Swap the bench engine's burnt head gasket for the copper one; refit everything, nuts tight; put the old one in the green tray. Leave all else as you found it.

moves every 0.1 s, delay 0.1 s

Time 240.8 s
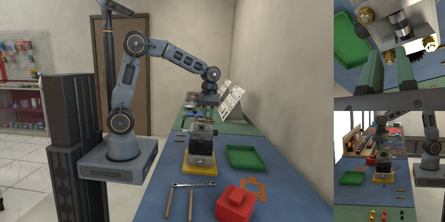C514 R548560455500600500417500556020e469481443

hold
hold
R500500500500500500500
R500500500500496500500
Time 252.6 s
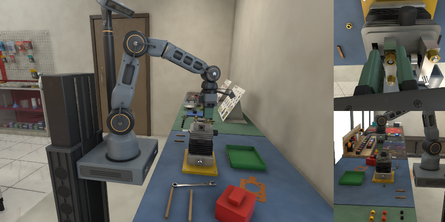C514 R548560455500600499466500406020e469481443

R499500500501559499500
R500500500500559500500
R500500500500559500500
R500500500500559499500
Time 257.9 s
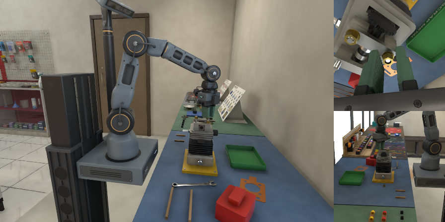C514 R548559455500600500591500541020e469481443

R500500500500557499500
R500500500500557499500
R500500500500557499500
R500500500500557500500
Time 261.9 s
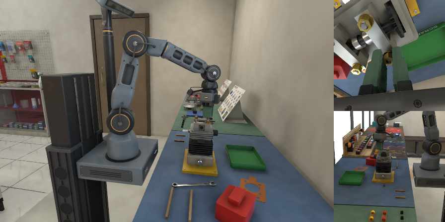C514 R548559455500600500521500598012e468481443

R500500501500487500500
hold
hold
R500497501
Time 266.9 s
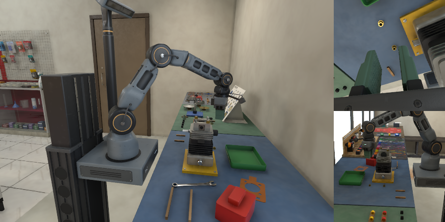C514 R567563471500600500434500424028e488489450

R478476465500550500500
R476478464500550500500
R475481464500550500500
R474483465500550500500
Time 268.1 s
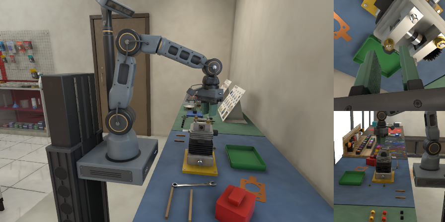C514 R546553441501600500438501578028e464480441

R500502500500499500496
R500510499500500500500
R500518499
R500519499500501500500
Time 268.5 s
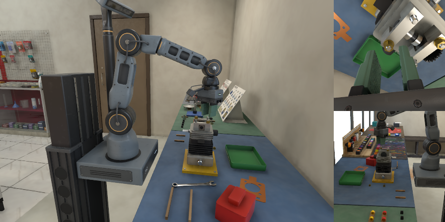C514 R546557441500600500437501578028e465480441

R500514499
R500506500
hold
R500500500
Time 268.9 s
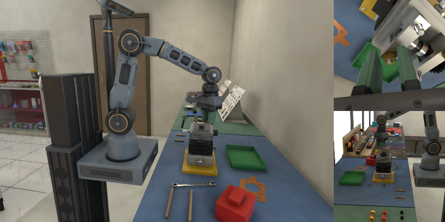C514 R546561440500600500438501579024e466480441

R500500500500500500476
hold
hold
hold
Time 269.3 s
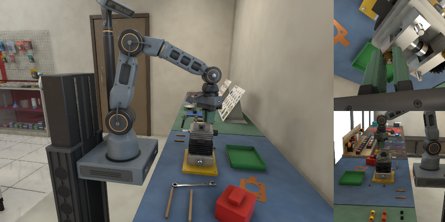C514 R546561440500600500438501579013e466480441

hold
hold
R500500500500475501500
R500500500500450501500
R500500500500440501500
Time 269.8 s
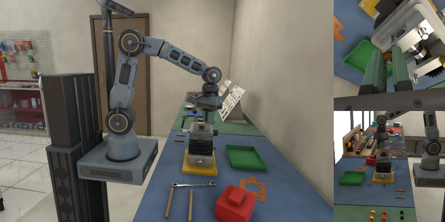C514 R546561441500600500415500552012e466480441

R501500500500440501500
R501500500500439501500
R501500499500439501500
R501500499500439501500
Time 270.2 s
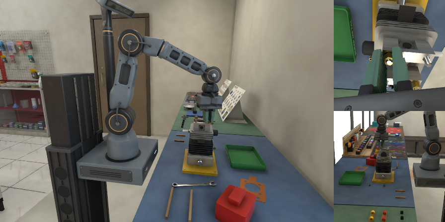C514 R545561441500600500410500456012e466480441

R501500500500439501500
R502500500500439501500
R502500500500439501500
R502500500500439500500
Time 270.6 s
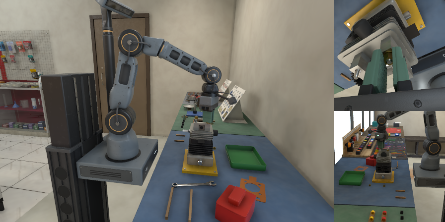C514 R545561440500600500468500405012e466480441

R502500500501439500500
R502500500500439500500
R502500500500439500500
R502500501500439500500
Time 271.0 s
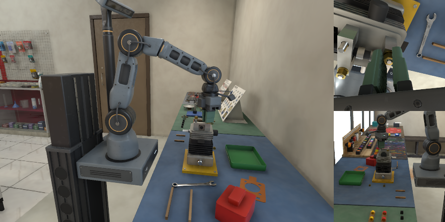C514 R545561440500600500554500416012e466480441

R502500501500440501500
R502500501500440501500
R502500501500439500500
R501500501501439500500
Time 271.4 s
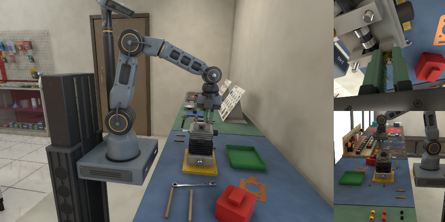C514 R545561440500600500600500500012e466480441

R501500501501439501500
R501500501500439501500
R501500501500439500500
R501500501500439500500
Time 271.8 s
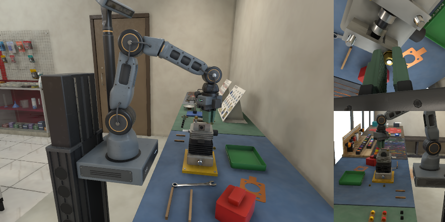C514 R546561440500600500562500578012e466480441

R500500501500443501500
R500500501500464501500
hold
R500500501500498500500
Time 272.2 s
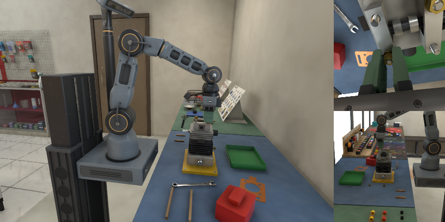C514 R546561440500600500524500597012e466480441

hold
R500500501500500500510
R500500501500500500508
hold
hold
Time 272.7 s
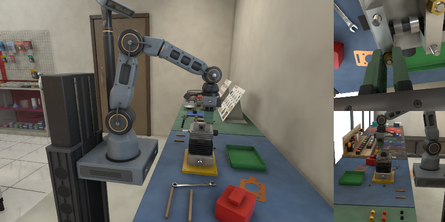C514 R546561440500600500523500597016e466480441

hold
hold
R500500500500505500500
R500500500500525500500
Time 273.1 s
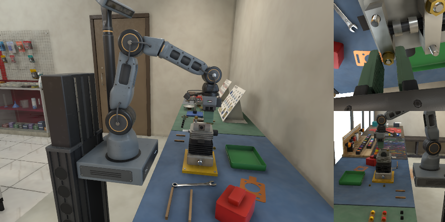C514 R546561441500600500526500597020e466480441

R500500499500546499500
R500500499500557499500
R500499500500559499500
R500500500500559500500
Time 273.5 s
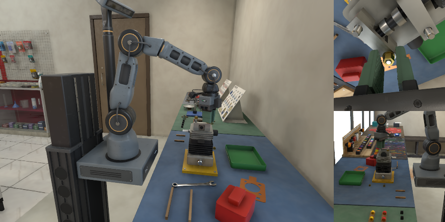C514 R546561440500600500585500553020e466480441

R500500500500559500500
R500500500500560499500
R500500500500560499500
R500500500500559499500
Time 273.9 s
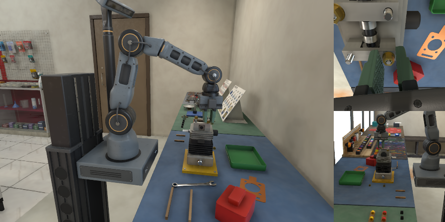C514 R546561440500600500598500479020e466480441

R500500500500559499500
R500500500500559500500
R500500500501559500500
R501500500500559499500
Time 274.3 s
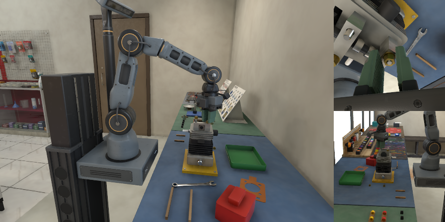C514 R546561440500600500537500407020e466481441

R500500500500559499500
R500500500500559499500
R500500500500560500500
R500500500500560500500
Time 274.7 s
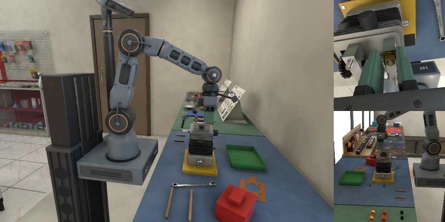C514 R546561440500600500453500412020e466481441

R500500500500559499500
R500500500500559499500
R500500500500559499500
R500500500500559500500
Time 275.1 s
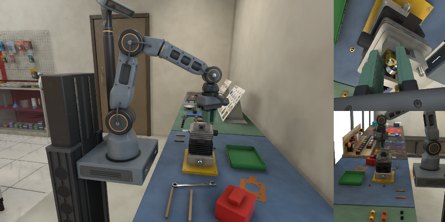C514 R546561441500600500402500479020e466480441

R500500500500559500500
R500500500500559499500
R500500500500556499480
R499499500500535499500
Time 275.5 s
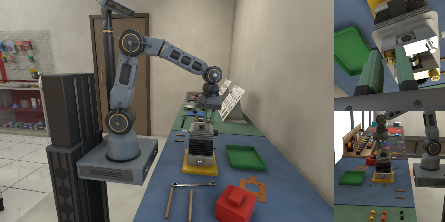C514 R546561441500600500420500560020e466481441

R500500499500513500500
R500500500
hold
hold
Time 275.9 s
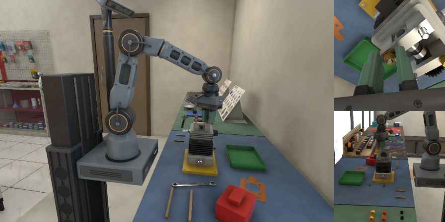C514 R546561441500600500428500569019e466481441

hold
hold
R500500499500496500500
R500500499500476500500
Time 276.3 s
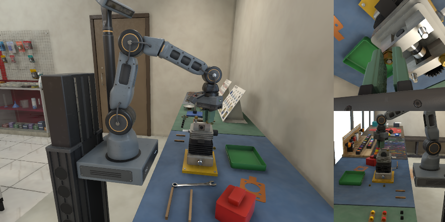C514 R546561441500600500427500568012e466480441

R500500499500454500500
R500500499500443500500
R501500499500441501500
R501500499500441501500
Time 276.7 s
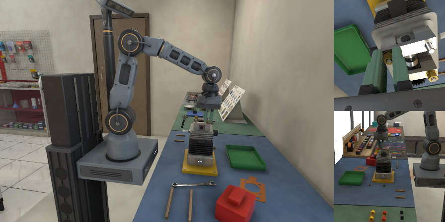C514 R545560441500600500400500499012e466480441

R501500499500440501500
R501500499500440500500
R502500499500440500500
R502500499500440500500
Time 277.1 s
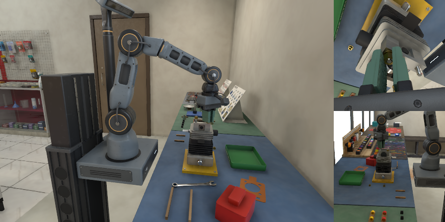C514 R545560441500600500437500422012e466480441

R502500500500441500500
R502500500500441500500
R502500500500440500500
R503500500500440500500
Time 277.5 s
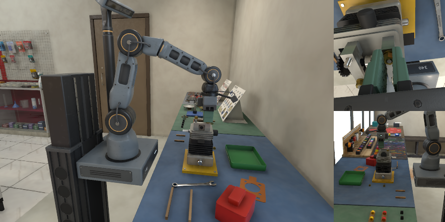C514 R545560440500600500519500402012e466480441

R503500501500440500500
R502500501500441500500
R502500501500441500500
R502500501500440500500
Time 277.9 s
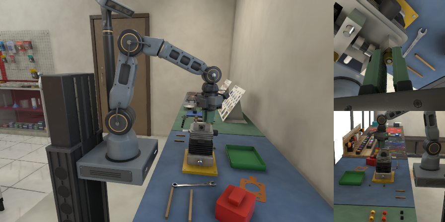C514 R545560440500600500581500442012e466480441

R502500501500440501500
R502500502500440501500
R501500502500440500500
R501500502500440500500
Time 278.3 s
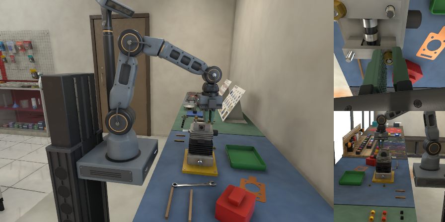C514 R546560440500600500597500525012e466480441

R501500502500441501500
R500500502500441501500
R500500501501444501500
R500500501501464500500
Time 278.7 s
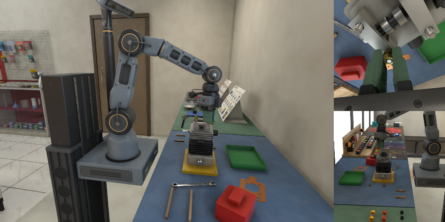C514 R546560440500600500544500590012e466480441

R500500501500487500500
R500500501500498500500
hold
hold
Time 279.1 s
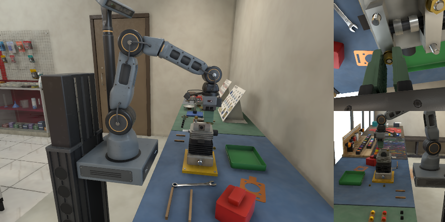C514 R546560440500600500523500597012e466480441

R500500501500500500510
R500500501500500500508
hold
hold
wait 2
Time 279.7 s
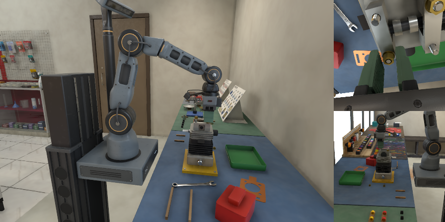C514 R546560441500600500523500597020e466480441

R500500500500505500500
R500500500500525500500
R500500500500546500500
R500500500500557500500
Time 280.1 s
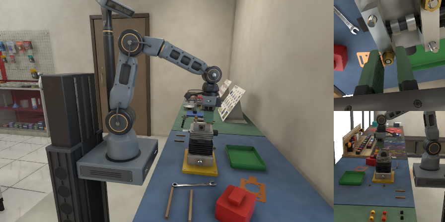C514 R546560441500600500546500589020e466480441

R500500500500559499500
R500500500500559499500
R500499500500559499500
R500499499500559500500
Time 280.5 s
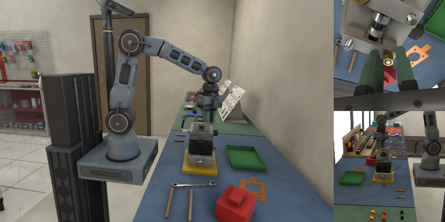C514 R546560441500600500597500523020e466480441

R500500500500559500500
R500501500500560500500
R500500500500560499500
R500500500500559499500
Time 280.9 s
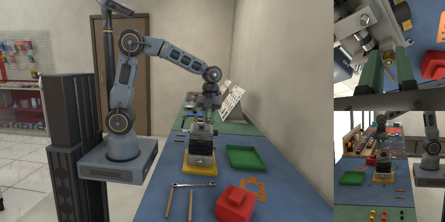C514 R546560440500600500573500431020e466480441

R500500500500559499500
R500500500500559500500
R500500500500559500500
R500500500500559499500
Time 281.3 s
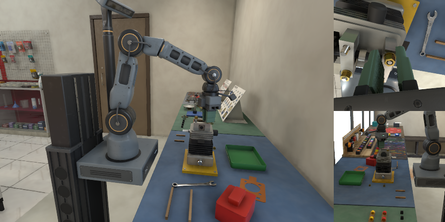C514 R546560441500600500495500400020e466480441

R500500500500559499500
R500500500500559499500
R500500500500560500500
R500500500500560500500
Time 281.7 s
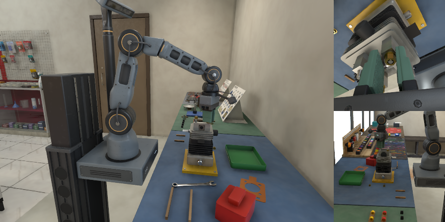C514 R546560441500600500420500440020e466480441

R500500500500559499500
R500500499500559499500
R500499500500559499500
R500500500500559499500
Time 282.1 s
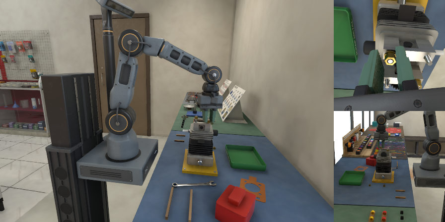C514 R546560440500600500403500523020e466480441

R500500500500555499480
R500500500500535500500
R500500500500514500500
hold
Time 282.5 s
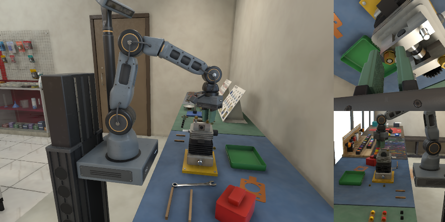C514 R546560441500600500428500569016e466480441

hold
hold
R500500499500495500500
R500499499500475500500
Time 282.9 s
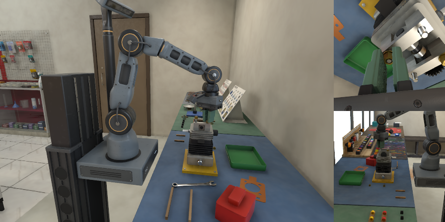C514 R546560441500600500427500569012e466480441

R500499499500454500500
R500499499500443501500
R500499499500441501500
R501499499500440501500
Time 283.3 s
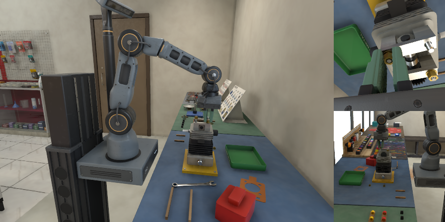C514 R545560441500600500400500510012e466480441

R501499499500440500500
R501499499500440500500
R502499499500440500500
R502499499500440500500
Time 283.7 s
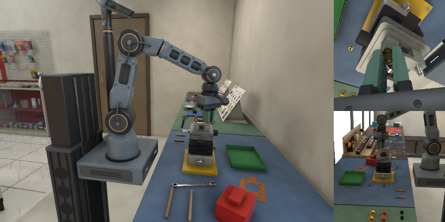C514 R545560441500600500429500430012e466480441

R502499499500440500500
R502499500500440500500
R503499500500440500500
R503499500500440500500
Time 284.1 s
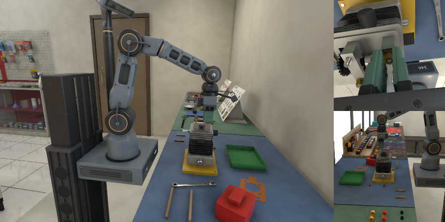C514 R545560440500600500519500402012e466480441

R503499501500440500500
R503499501500440500500
R502499501500440500500
R502499501500441500500
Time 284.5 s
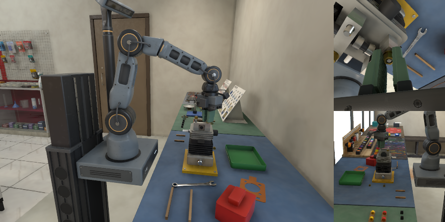C514 R545560440500600500581500442012e466480441

R502499502500441500500
R502499502500440501500
R501499502500440501500
R501499502501440500500
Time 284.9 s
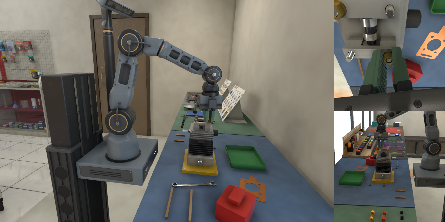C514 R546560440500600499597500525012e466480441

R501499502501440500500
R500499502500440501500
R500499501500444501500
R500499501500464501500
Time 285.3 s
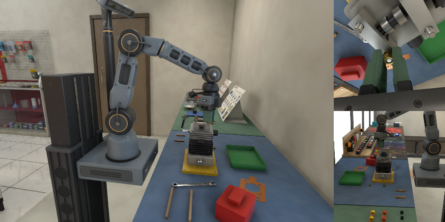C514 R546560440500600500544500590012e466480441

R500499501500486500500
hold
hold
R500499501500500500510
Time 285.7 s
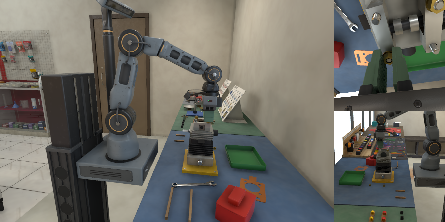C514 R546560440500600500523500597012e466480441

R500499501500500500508
hold
hold
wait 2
R500500500500504500500
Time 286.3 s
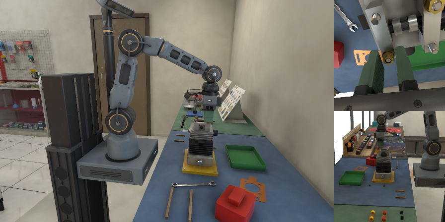C514 R546560441500600500524500597020e466480441

R500500500500525500500
R500500500500546500500
R500501500500557499500
R500500500500559499500
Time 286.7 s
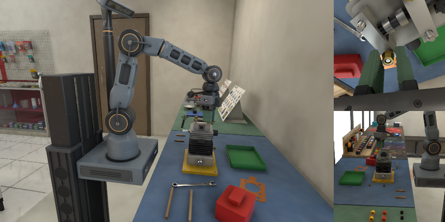C514 R546560441500600500571500570020e466480441

R499500500500559499500
R500500499500559500500
R500500500500560500500
R500500500500560499500
